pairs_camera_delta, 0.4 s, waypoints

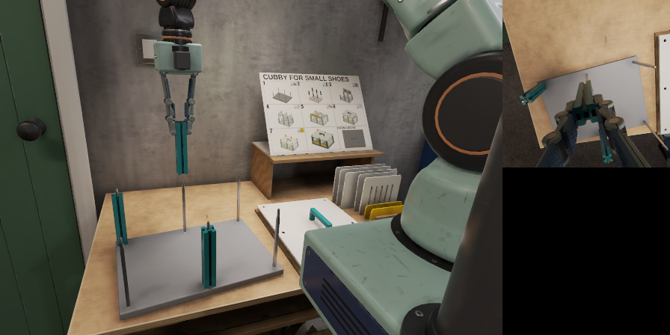R -169 -101 713, -4 94 33, 91 -10 41, 23. Base. Camera 453, 4 -94 -33

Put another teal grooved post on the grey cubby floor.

position x=-2 y=+105 z=+35 rotation rx=+0.0 ry=+0.0 rz=+0.1 grip=-23 | base forward=+0 left=+0 turn_left=+0.0
